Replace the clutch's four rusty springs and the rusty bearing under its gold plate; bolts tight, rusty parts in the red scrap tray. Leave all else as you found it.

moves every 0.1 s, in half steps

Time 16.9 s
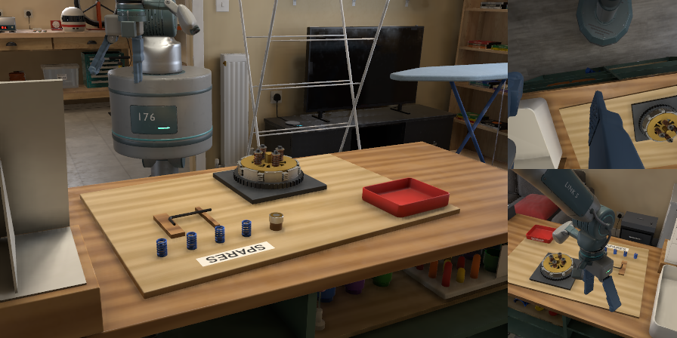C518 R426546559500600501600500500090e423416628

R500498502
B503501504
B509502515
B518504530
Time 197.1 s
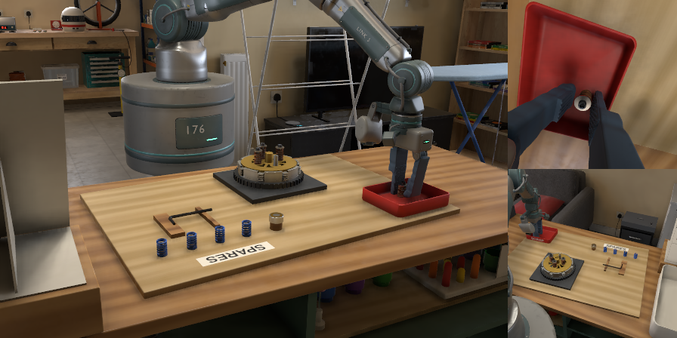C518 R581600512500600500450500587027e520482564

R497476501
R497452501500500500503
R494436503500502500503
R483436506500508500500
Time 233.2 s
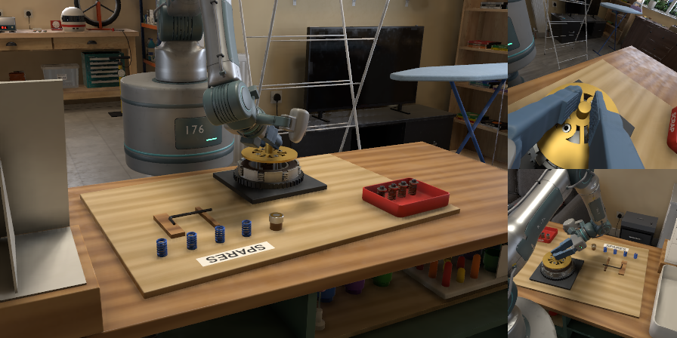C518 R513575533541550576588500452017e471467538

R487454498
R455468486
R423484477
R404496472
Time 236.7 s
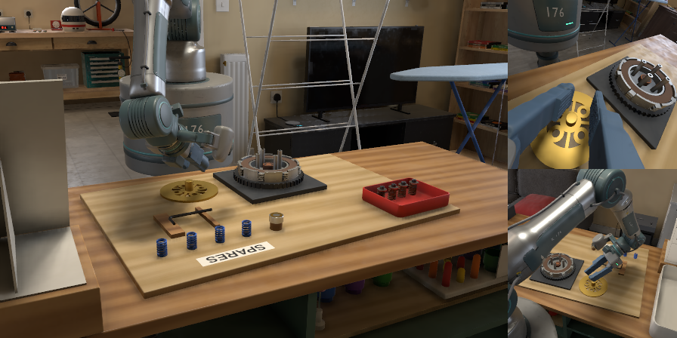C518 R472585520528562574594500465029e451471533

R567442519444442511500
R573450521440440507500
R577462518439438500500
R584484519442438491500
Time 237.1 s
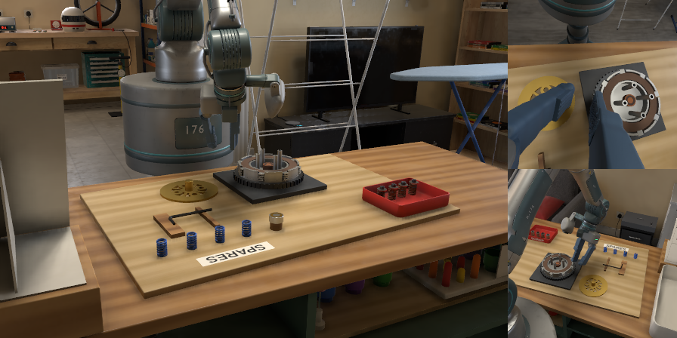C518 R488575523496589545599499510029e470444554

R590502520445442486500
R592512520447444479500
R587514518454448475500
R566512514466460479500
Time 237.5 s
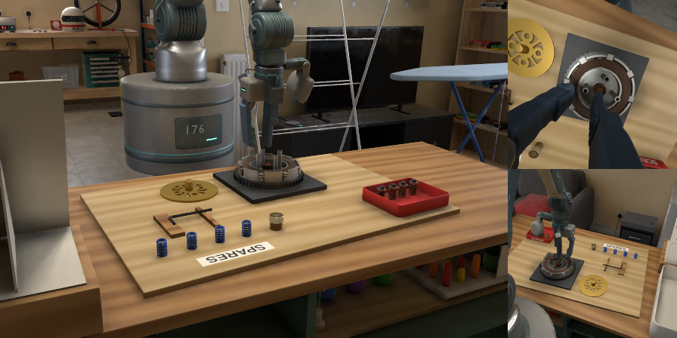C518 R507577528498600505586499551029e480433570

R542508507479474485500
R519502501490488490500
R504498501
hold
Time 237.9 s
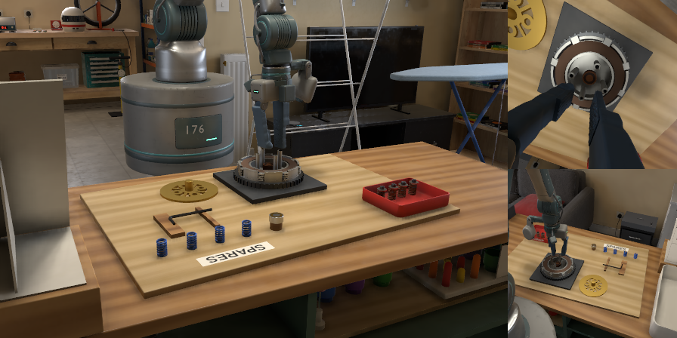C518 R513578528505600495578499562029e482432573

hold
hold
hold
R497498500
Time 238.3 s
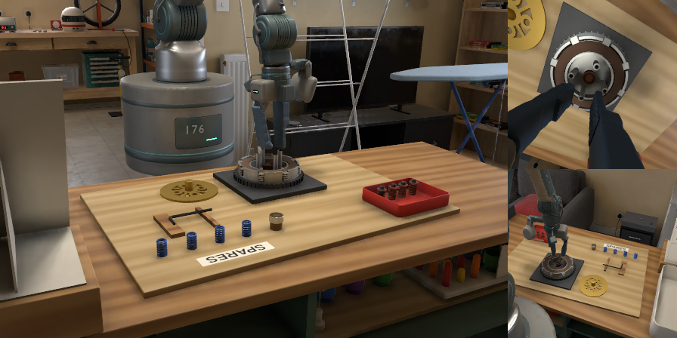C518 R513578528505600495579499562029e482432573

hold
R497498500
hold
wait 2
R502512501
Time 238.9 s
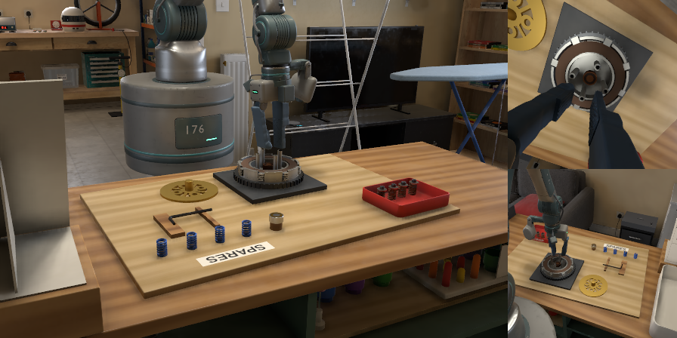C518 R513578528505600495579499562029e482432573

R503526500
R503536500
R502534501
R499526504
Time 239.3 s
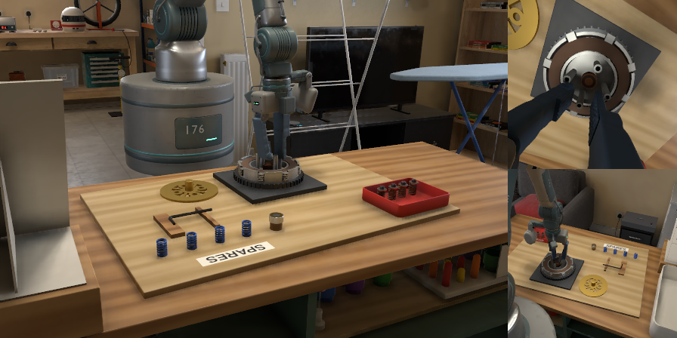C518 R514586528505600496579499562029e485437569

R498516506
R498516506
R499516502
R499516502
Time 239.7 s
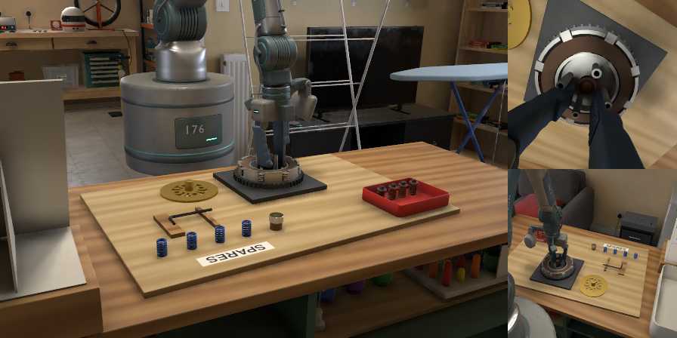C518 R514590529505600495579499562029e487439567

R499514502
hold
R498500503
hold
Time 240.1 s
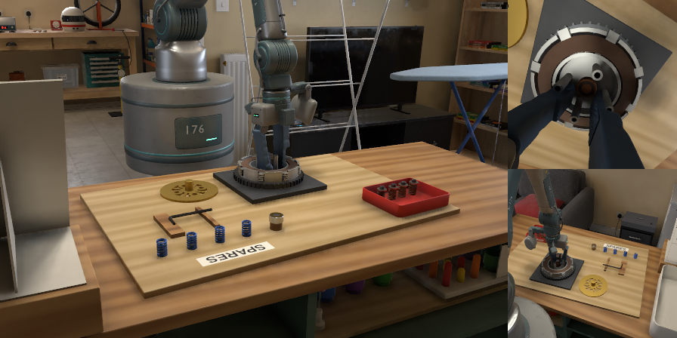C518 R514592529505600495579499562028e488441566

R498500503500502500490
hold
R498500503501500498492
hold
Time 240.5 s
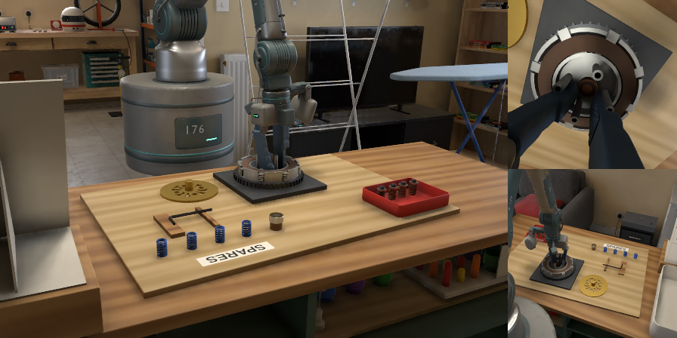C518 R514592528505600496579498562024e487441566

hold
R498500503500502500495
hold
hold
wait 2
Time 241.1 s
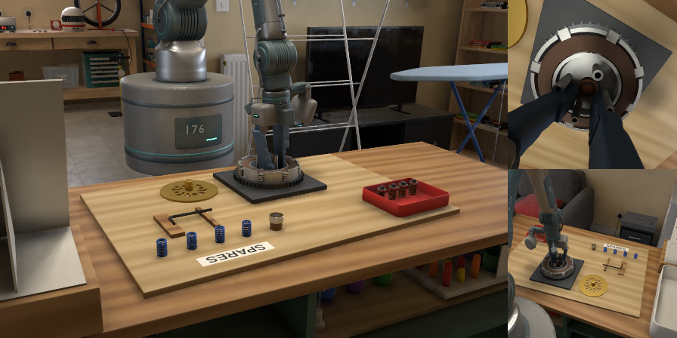C518 R514592528505600496579499562024e487441566

R498490503
R498482503
R498472503
R498468503
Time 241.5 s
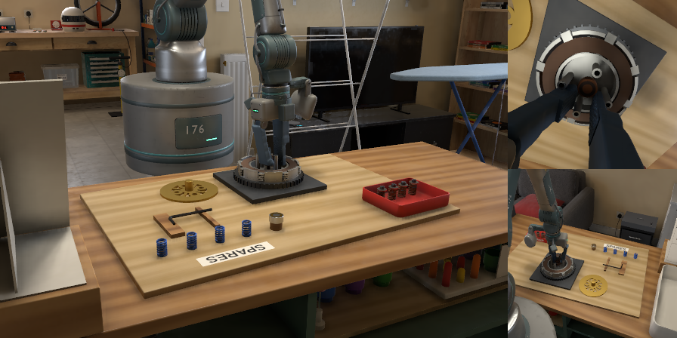C518 R513588529505600496579498561024e486439567

R498458503
R499448502
R506446499498500499500
R518454494497500498500
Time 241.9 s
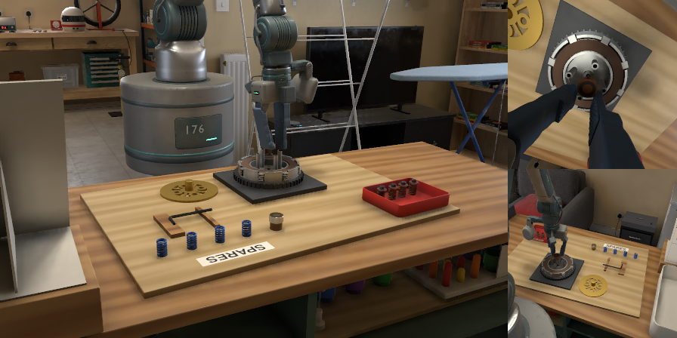C518 R514578529506600495579498561024e483433573

R549474483492504494500
R579494470485506491500
R595506464481506488500
R599506464482508487500
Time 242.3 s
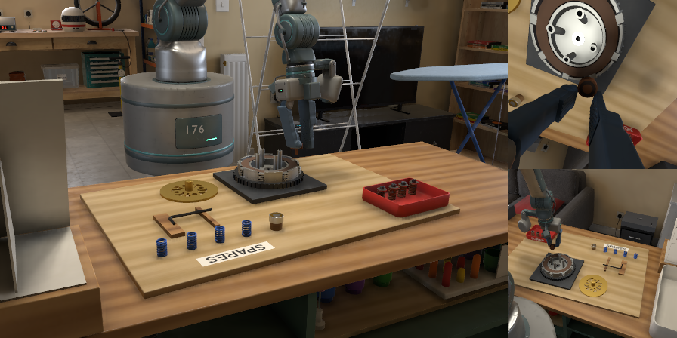C518 R532577522512598484582500558024e488434574

R597504464481508486500
R597504465480506486500
R598504465481506485500
R598506464481508485500
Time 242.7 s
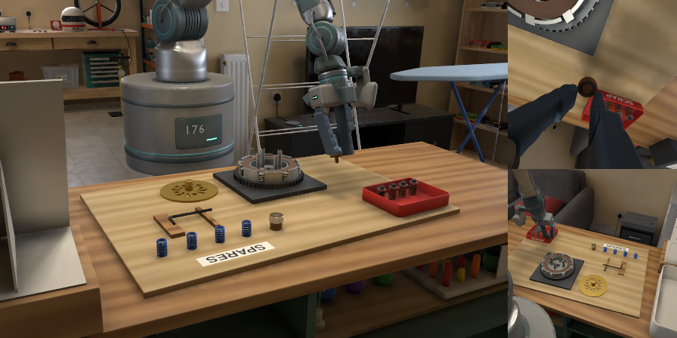C518 R553579513519594470585500553024e498441574

R595506463481508488500
R596504463481506488500
R596502464479506488500
R597504464479508488500
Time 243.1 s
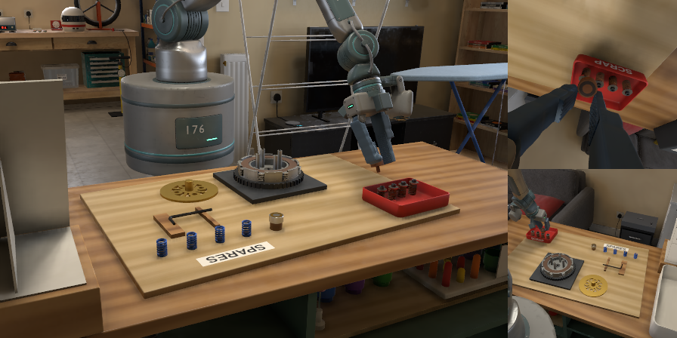C518 R574581505524587456588500548024e509451574

R595502462479508488500
R591502463479506489500
R571500472484504492500
R548498482488504494500
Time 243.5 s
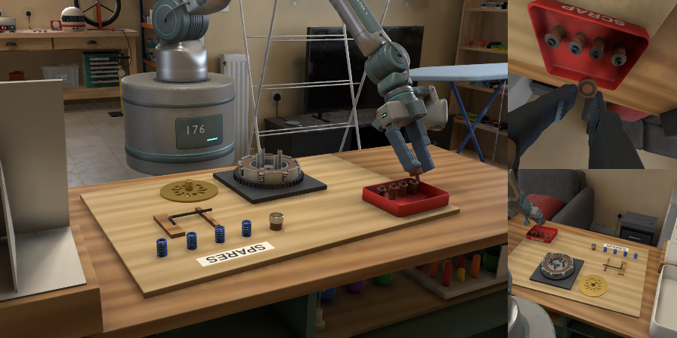C518 R592582498526579445590501544024e519463575

R522496491
hold
R496496498
hold
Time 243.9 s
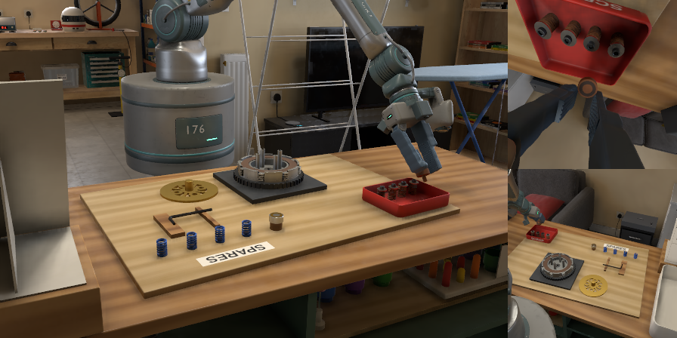C518 R594582497527578443590500543024e520465575

R497500501
R497518501
R496538500500498500500
R496548500
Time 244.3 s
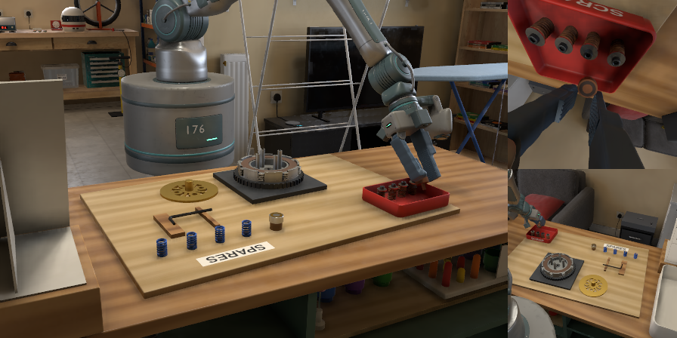C518 R594588497527578443590501544024e521468574

R496542500501498498500
R496530500
R496518500
hold
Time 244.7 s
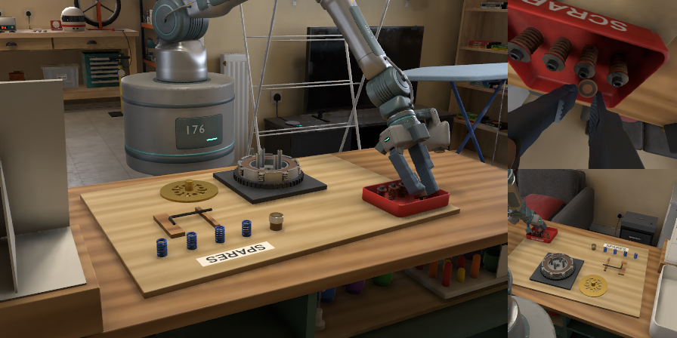C518 R594594497528578444589500545024e523473572

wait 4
R495496502
hold
hold
hold
R496496503500500500510
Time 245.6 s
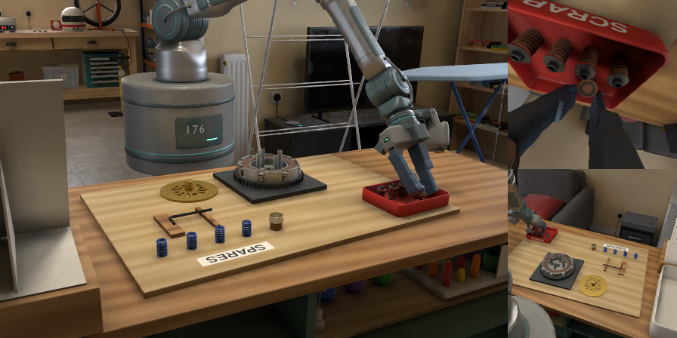C518 R594594497528578444590500545024e523473572

R496496503500500500506
hold
hold
hold
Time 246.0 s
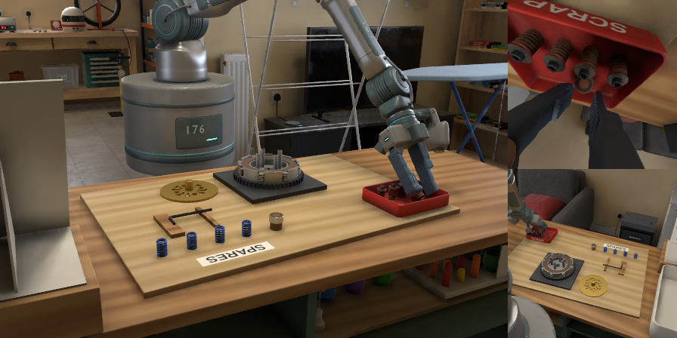C518 R594594497528578444589500545030e523473572

R499496502
hold
hold
hold
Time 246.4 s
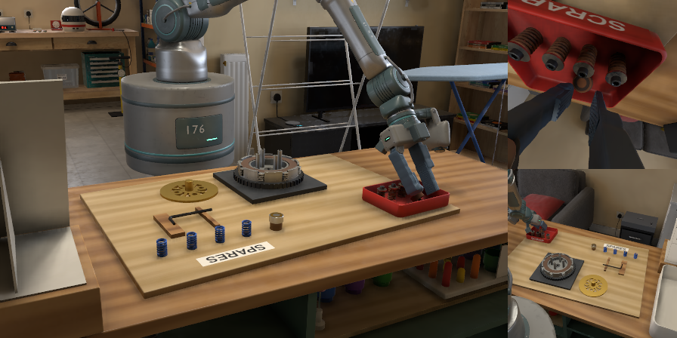C518 R594594497528578444590500545030e523473572

R495476502
R495452502500500500503
R489438499
R474444494504498502500
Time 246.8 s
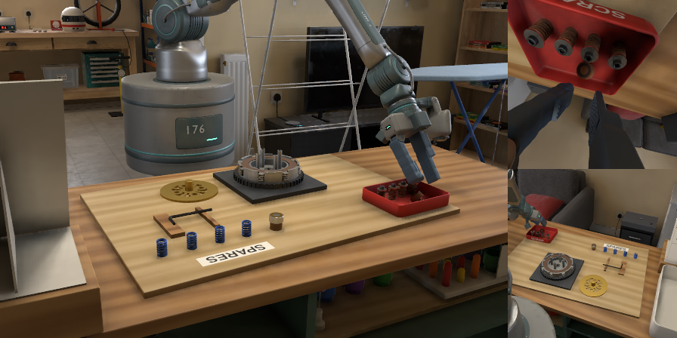C518 R593586497528578444589500545030e520467573

R441468479511496505500
R411494468518494509500
R401506461519492510500
R404506464518492509500
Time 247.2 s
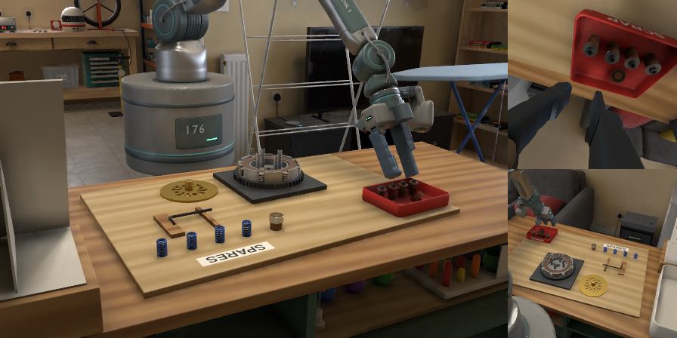C518 R577583490526585454587500548033e511460567

R400508465519494511500
R394508464521494512500
R391506461521492512500
R389506459522490513500
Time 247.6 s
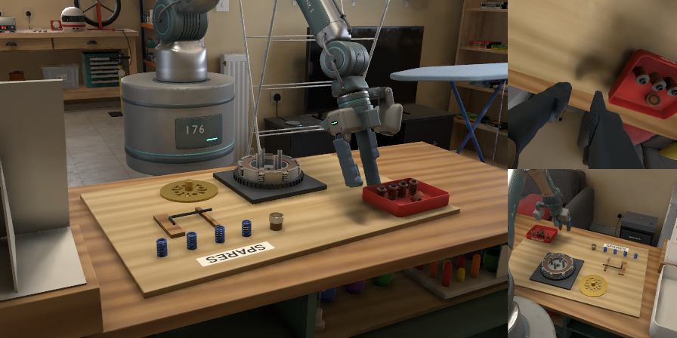C518 R555585482521593468585499553033e499459558

R387508458522492514500
R384508458521492516500
R385508459520492516500
R388508458521492515500
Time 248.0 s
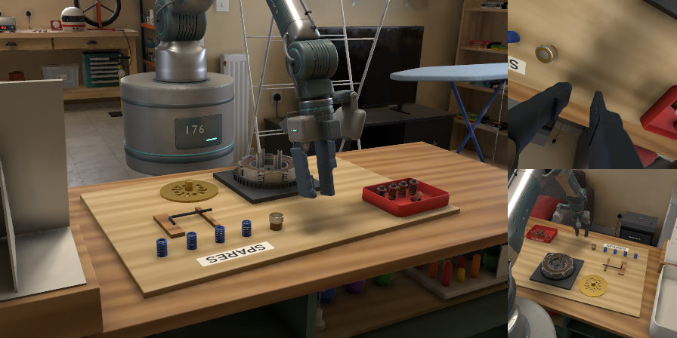C518 R530587473512598485581498558033e488462548

R403506464518494513500
R431502476512496511500
R463498489505496506500
R486498499
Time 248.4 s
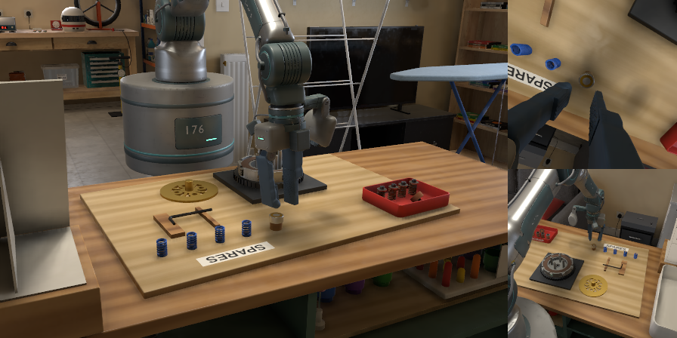C518 R515588467506600496579498561033e481467542

R497498500
hold
hold
hold
hold
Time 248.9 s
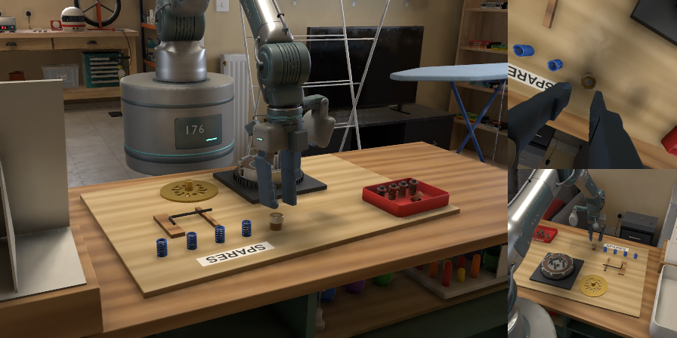C518 R514588467506600496579498562033e481467542

R502498504
hold
R503496502
hold
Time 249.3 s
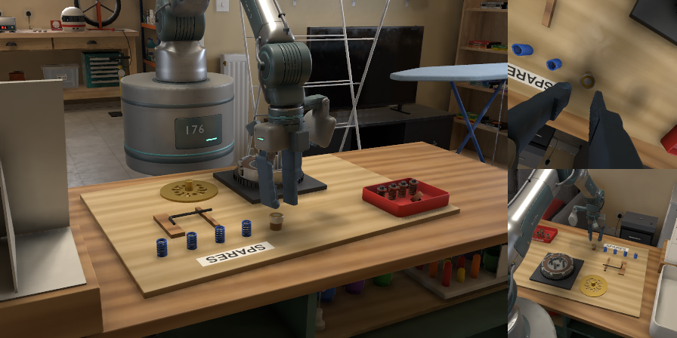C518 R515588467506600496579498562033e481467542

hold
R500512503
R500526503
R503532502
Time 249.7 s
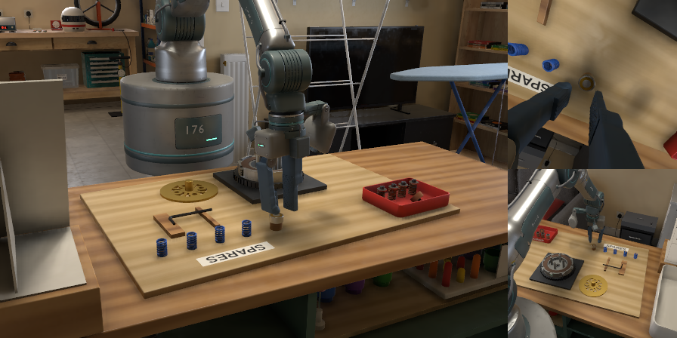C518 R515592467506600496579498562033e482469541

R503528502
R499520502
R497512500
R497504500
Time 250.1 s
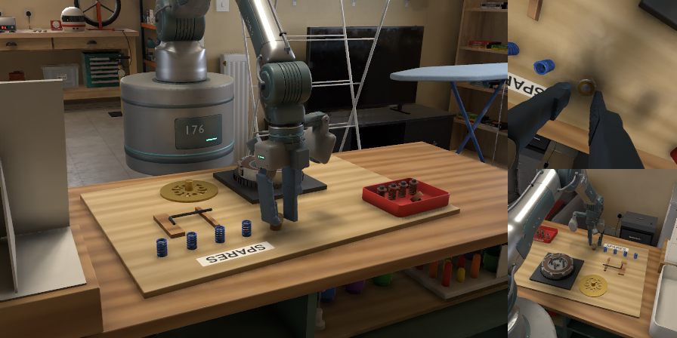C518 R515597467506600496579498562033e483473540

hold
R499498502500500500487
hold
hold
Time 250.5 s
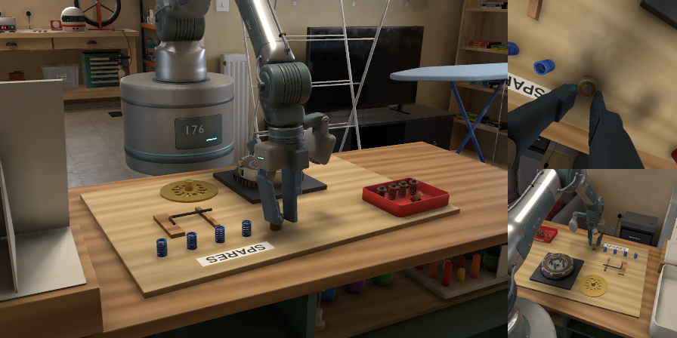C518 R515597467506600496579498562024e482473540

hold
hold
R500496503500500500494
hold
hold
